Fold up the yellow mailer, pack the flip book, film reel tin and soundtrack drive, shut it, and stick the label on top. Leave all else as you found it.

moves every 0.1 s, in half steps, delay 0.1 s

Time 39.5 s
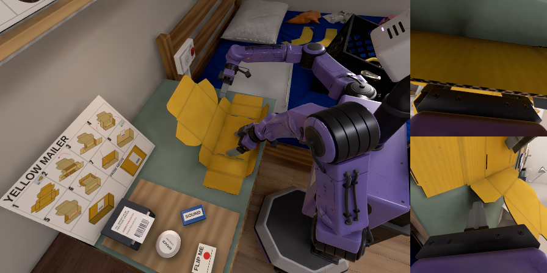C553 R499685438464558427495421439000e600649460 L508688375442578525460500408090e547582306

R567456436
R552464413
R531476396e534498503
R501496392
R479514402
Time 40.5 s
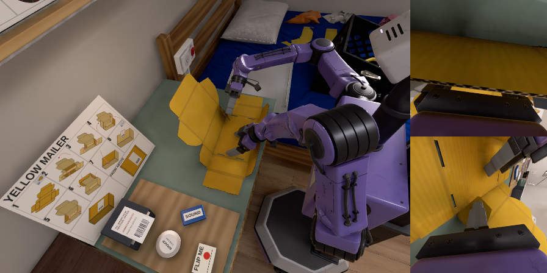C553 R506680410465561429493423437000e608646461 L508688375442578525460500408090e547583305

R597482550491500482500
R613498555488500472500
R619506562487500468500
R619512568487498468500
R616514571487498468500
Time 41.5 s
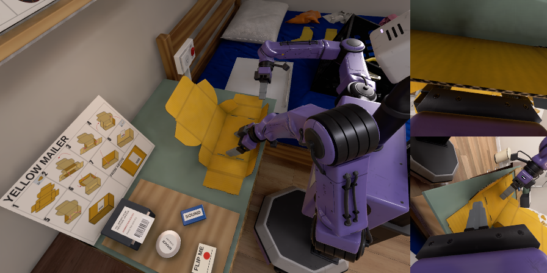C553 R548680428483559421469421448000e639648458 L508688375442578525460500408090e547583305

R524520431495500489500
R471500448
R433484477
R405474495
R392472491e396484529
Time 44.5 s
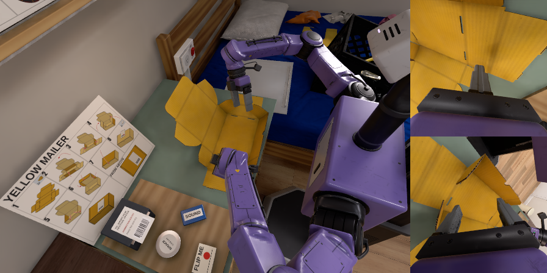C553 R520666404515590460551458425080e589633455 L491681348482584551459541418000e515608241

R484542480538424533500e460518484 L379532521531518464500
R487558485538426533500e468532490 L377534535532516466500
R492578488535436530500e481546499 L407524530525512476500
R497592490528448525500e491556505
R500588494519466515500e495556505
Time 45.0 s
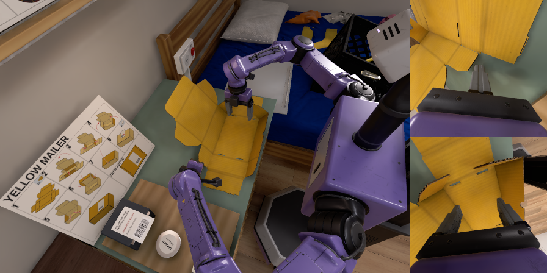C553 R517675400507599491589490455080e581636452 L471686349508573568464566434000e505628239

R501574498 L493498506504500499500
R500548500 L497500503
R500526500
hold
hold
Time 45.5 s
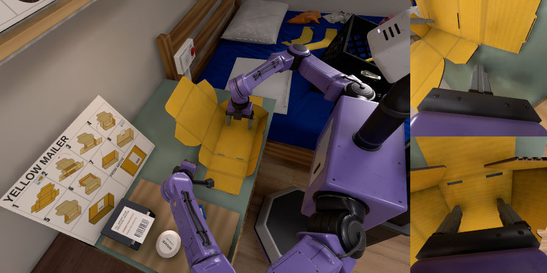C553 R517688399501600500595500468080e580644452 L468686350510570570465569436000e503629241

hold
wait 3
R502498499
R504498499
R504498499
hold
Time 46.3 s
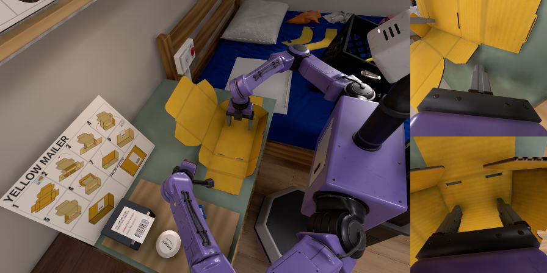C553 R517688399501600500595500468080e581645452 L468686350510570570465569437000e503629241

hold
hold
R499506498 L509500524513504494500
R499512498499500502500 L521496544526506491500
R499520498 L542482538526506491500
R500522500 L561466518
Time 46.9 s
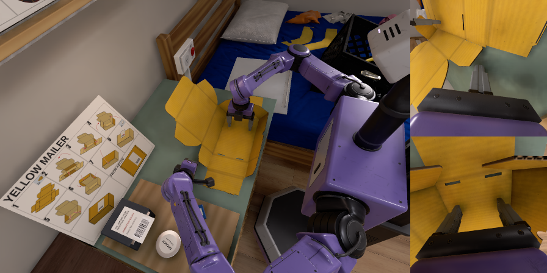C553 R518689399500600500595500468080e581645453 L470686354514565575465574442000e502631241

R502516499 L583450506
L597448512
L596458539
L589472566
L569492584e476458563
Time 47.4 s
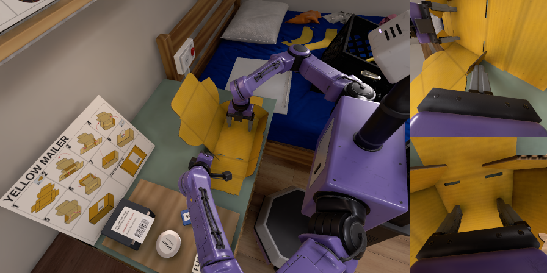C553 R517690399500600500595500468080e581645453 L486678358515560578466578447000e505629237

L546512591e466466578
L523524583e465482576
L509524562
L506500515
L512472468
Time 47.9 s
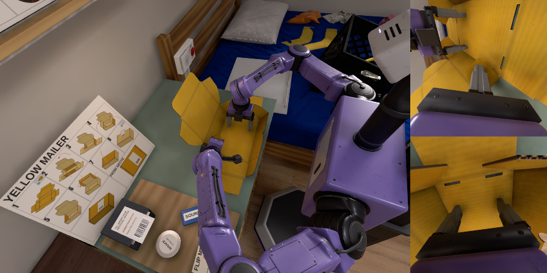C553 R517690399500600500595500468080e581645453 L493680373515560578466578447000e500623250

L533468426499500490500
L554480402497500480500
L564498387492500471500
L566506380491502469500
L562512374491506467500
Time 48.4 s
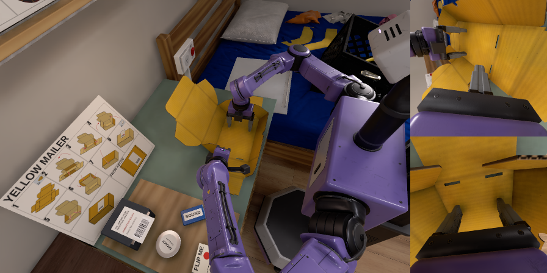C553 R517690399500600500595500468080e581645453 L501676357520560577474579445000e507625237

L560514373489510468500
L567522382489516468500
L579530395487522468500
L600542420488528470500
L612546448489530474500
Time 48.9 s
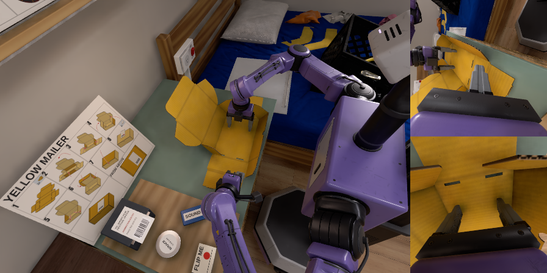C553 R518690399500600500595500468080e581645453 L514680334539559571486580441000e522646218

L599536497493524481500
L567520539495512491500
L512496557499494496500
L462478558499476498500
L428464562499470498500e462440534
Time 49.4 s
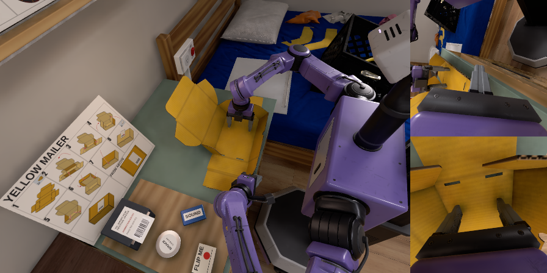C553 R518690399500600500595500468080e581645453 L527684336550557565488579439000e521646219

L419460573500470500500e454426550
L437468594e438412574
L462480610502488499500
L494496612
L518512603
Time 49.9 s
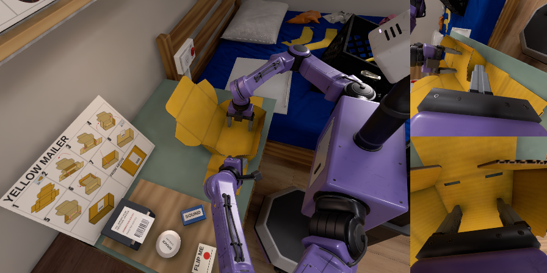C553 R518690399500600500595500468080e581645453 L516678352540557571498578438000e511630230

L533522580
L535526559
L526520534
hold
hold
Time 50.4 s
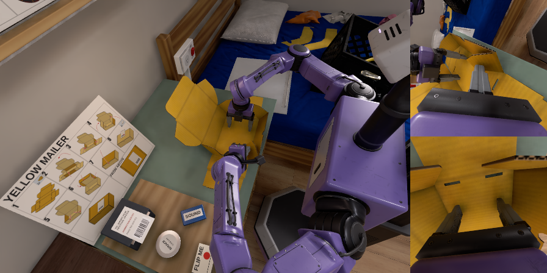C553 R518690399500600500595500468080e581645453 L521681365540557572498579438000e503623246

L503502503
hold
hold
hold
hold
L499502502
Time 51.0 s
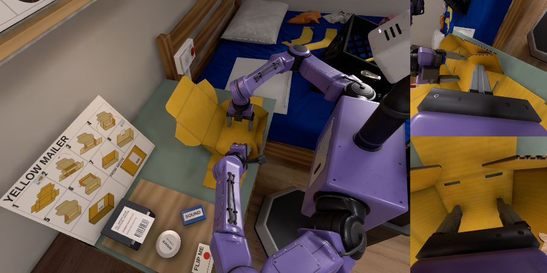C553 R518690399500600500595500468080e581645453 L522682365540557572499579439000e502623246

L499502504
hold
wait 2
L475480484
L447464467497500503500
L412464446487502512500
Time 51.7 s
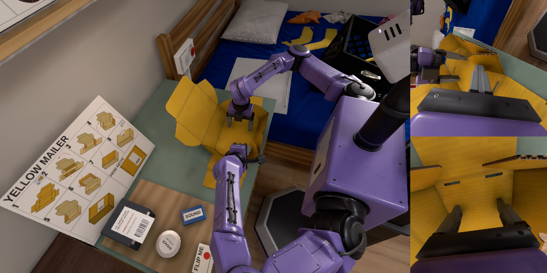C553 R518690399500600500595500468080e581645453 L521681365540557572499579439000e502623246

L391476431472508525500e526476476
L395500415453512534500
L412520400439514540500
L430536385429516545500
L440542376424516546500
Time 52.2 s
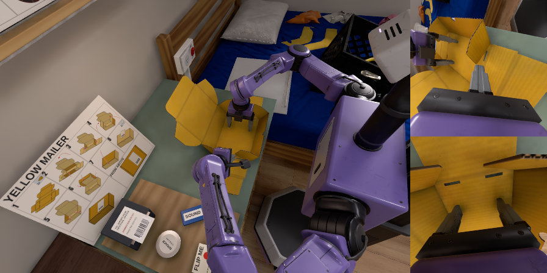C553 R518690399500600500595500468080e581645453 L504678352533575558484565425000e508618241

L447542370422516547500e535428530
L450540373424516546500e533432536
L458532393436514539500e528444534
L467522420450510529500e521456531
L480512452469506517500
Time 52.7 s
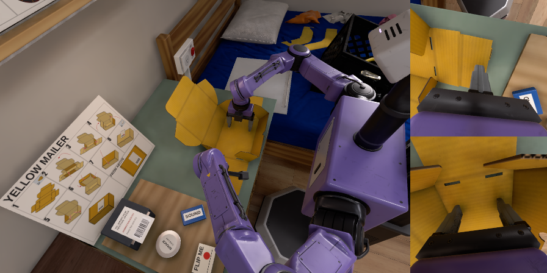C553 R518690399500600500595500468080e581645453 L494686328510599513462516409000e514605246

L489506474482504509500
hold
hold
hold
hold
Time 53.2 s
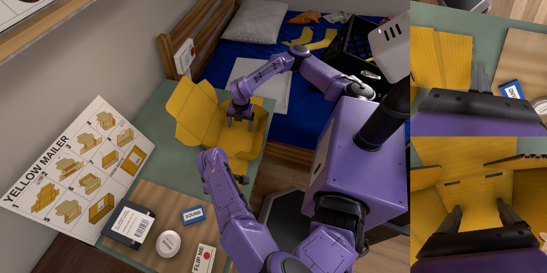C553 R518690399500600500595500468080e581645453 L491687322503600499459500409000e516601249

R502520499 L501512504
R502522499 L504522505499498498500
L504524507
L503520510
L502512514
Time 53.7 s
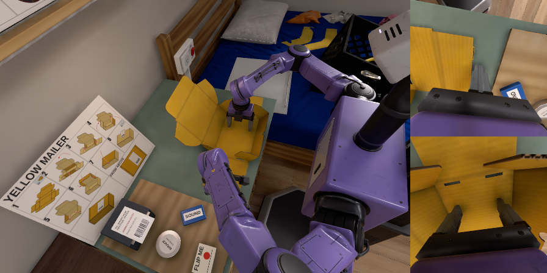C553 R518690399500600500595500468080e581645453 L492690322503600499460500408000e515601250

L503506518
L502502516
L501500512
L501498510504500505500
L501494510507500510500
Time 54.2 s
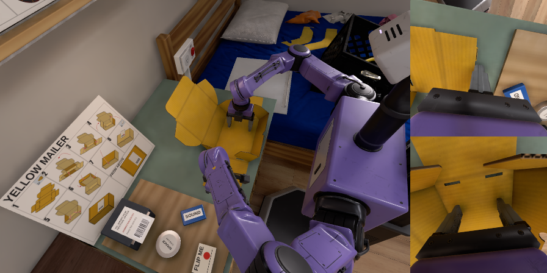C553 R518690399500600500595500468080e581645453 L492691324503600498460499408000e514601253

L501492510509500516500
L503488510509498518500
L503488510509494518500e519494480
L503488512512490520500e519494480
L501490512512486520500e512500478
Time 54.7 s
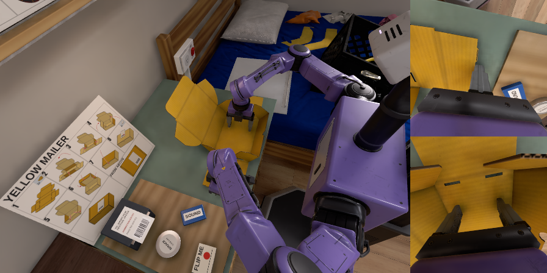C553 R518690399500600500595500468080e581645453 L492689324491600502462498407000e517599251

L501490512513482517500e508508475
L501486512515486510500e502520464
L501478512518492505500e501534450
L502468514525496499500e500554434
L503458518530498496500e497572422
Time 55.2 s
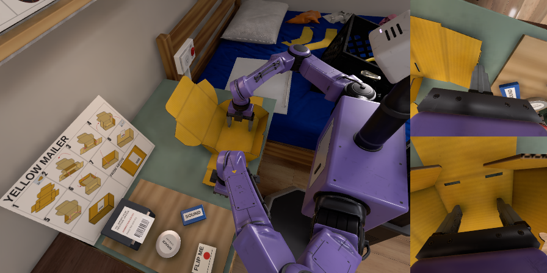C553 R518690399500600500595500468080e581645453 L493686325482598509470503405000e519600245

L505452524538498494500e497590416
L506450528542498493500e496600420
L505448534547498491500e496608428
L507448542549496490500e495606439
L510450549551496490500e495600452
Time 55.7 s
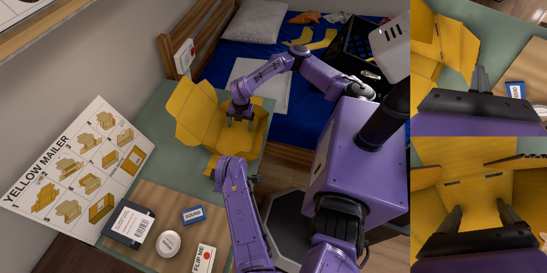C553 R518690399500600500595500468080e581645453 L494677329486593533472529408000e518616230

L509452556551496490500e497582466
L509456562552500492500e499562475
L511462568550502494500e499536490
L509470576532502497500e486480518
L509480583511502501520e472430556
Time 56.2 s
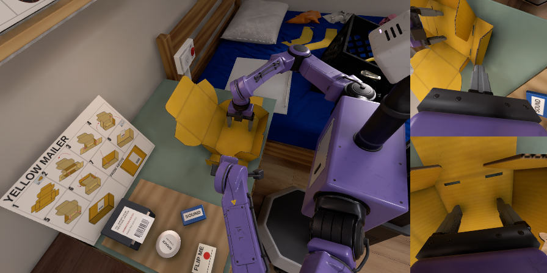C553 R518690399500600500595500468080e581645453 L497668340491578562475559423000e518631224

L505484584489502505500
L504486580477500508540
L500488575470498512500
L500492568469498515521
L503508563471496516500
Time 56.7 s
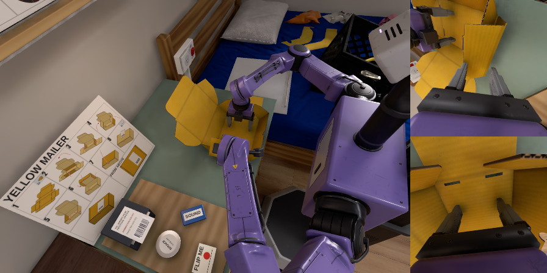C553 R518690399500600500595500468080e581645453 L498664355488583555472550418064e513613239

L507524556480496516500e501434601
L510538545487496514500e499456579
R502516499 L507546533494498510500e497476557
R502484499 L505538519498498507500e497488534
R501448502500500500514 L503526510499500504503e499496517
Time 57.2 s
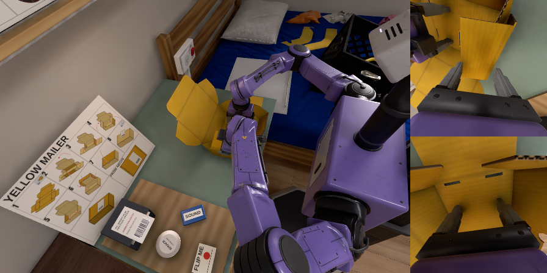C553 R518690399500600500595500468080e581645453 L500669364478587545470538413070e513600258

R496412514 L501516502
R490388530e507440496
R486390546e512448499
R486400562 L499508498498500499500
R492432583501498504500
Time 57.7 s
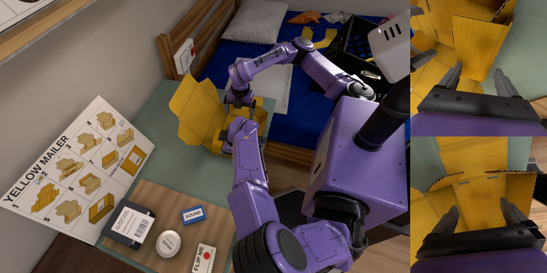C553 R516673403500600500595500468094e582637452 L500671365477586546470538413073e512599260

R498462596502498506500 L499506498
R501486579
hold
hold
R500500506
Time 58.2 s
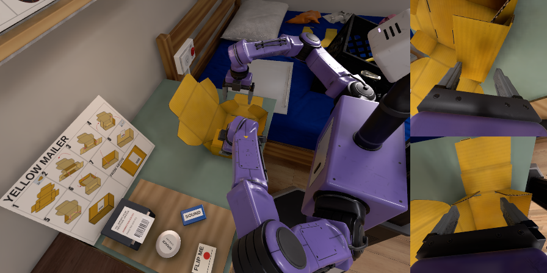C553 R516667417497600500595503468094e589635455 L500671365478586545470538412073e512599260

hold
hold
R504518501500502492500
R510532499497502482500e489510497
R521536494495502481500
R533528491495500483500
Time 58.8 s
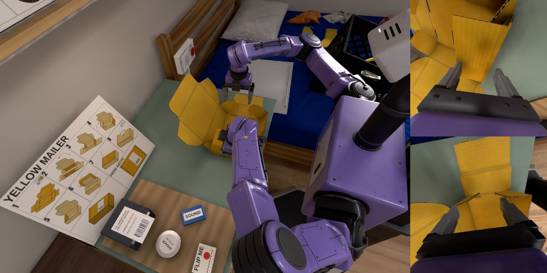C553 R517668418500600500595500468094e588635455 L500671365478586545470538412073e512599260

R540518487496500487500
R546516485496500485500
R548520485493500483500
R548522485493500481500
R534520488495500489500
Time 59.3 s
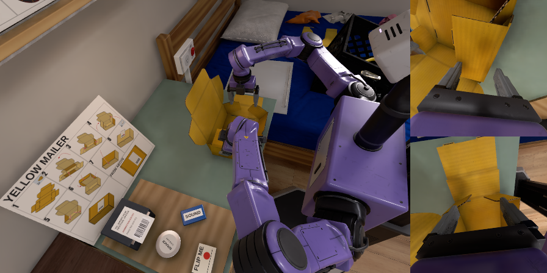C553 R524671416510599497594490467093e591635456 L500671365477586545470538412073e512599260

R519518493499500498500
R498514501501500504500
R485512504502500508490
R477514508504500513500e497524503
R474516509505500517478e502528506
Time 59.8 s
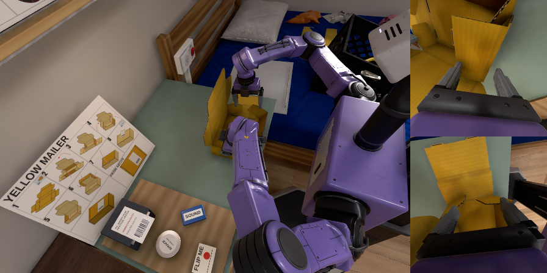C553 R528673414511599497594489467093e593635457 L500671365477586545470538412073e512599260

R477518508505500519500
R481516505505500517482
R488520503
R496514501501498502500
hold
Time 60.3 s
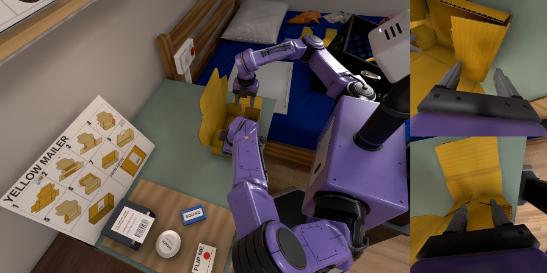C553 R524675416500600500594500467052e594639458 L500671365478587545470538412073e512599260

hold
hold
L498504507502496506480
L499506513501494512500
L502518514494492522500
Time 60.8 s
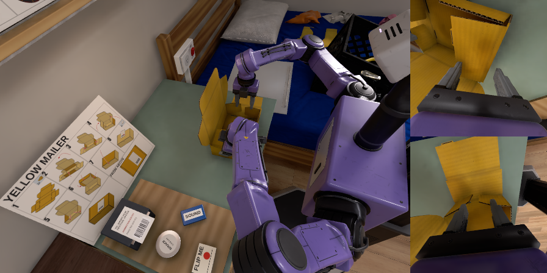C553 R524675416500600500594500467052e594639458 L500671365477586545470538412064e512599260

L501532510486492531500
L501544504477492536500
L500550500473492539500e552452604
L498552494470494535500
L495550491469496531492
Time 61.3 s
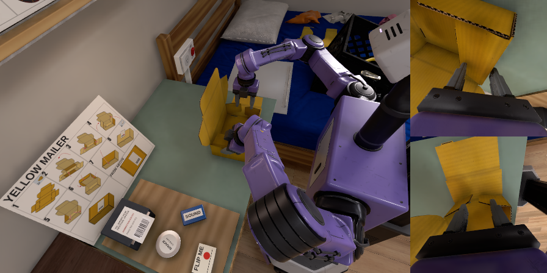C553 R524675416500600500594500467051e594639458 L500677366458583536469524408053e520590274

L494546485471498523500
L493540483473500516491
L492530479477500508500
R498512499 L492520479481500505486
L493508483485500504500
